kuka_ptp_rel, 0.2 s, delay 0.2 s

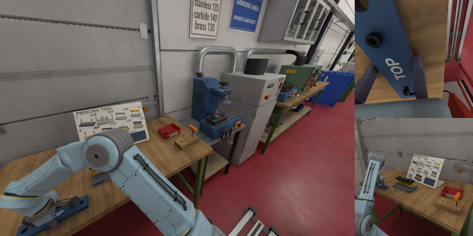R joints -26 43 34 89 -45 66 -40, 451 410 15, 1 1 -100, -100 1 -1, 63. Torso joints 450. Base. Camera 16 134 585, 73 -49 -48, -56 -83 0

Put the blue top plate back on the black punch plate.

GRIP(22.6)
